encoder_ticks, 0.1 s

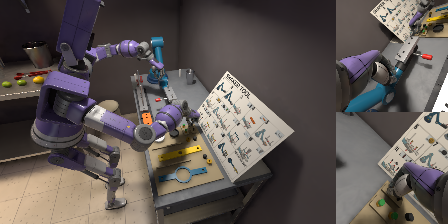R joints 84 29 -69 79 42 -57 37, 632 -93 40, 0 0 -100, 97 26 0, 0, tips 15 37 124, 16 58 125, 6 44 68, -10 40 60. L joints 78 71 -48 110 78 -63 5, 506 279 182, -1 1 -100, -86 50 2, 4, tips 15 -37 125, 24 -57 125, 6 -57 125, -10 -40 66. Torso joints 433. Base. Camera 303 -792 796, 19 73 -65, 97 -25 -1
3005,2379,1260,2945,2520,1398,2465,0,15,37,124,16,58,125,6,44,68,-10,40,60,2938,2853,1497,3302,2935,1328,2099,4,15,-37,125,24,-57,125,6,-57,125,-10,-40,66,433,0,0,2048

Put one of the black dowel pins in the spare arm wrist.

3027,2383,1271,2998,2524,1340,2487,0,16,47,122,17,49,122,6,44,65,-10,41,58,2938,2853,1497,3303,2935,1328,2099,5,15,-37,124,24,-57,126,6,-57,125,-10,-40,66,433,0,0,2048
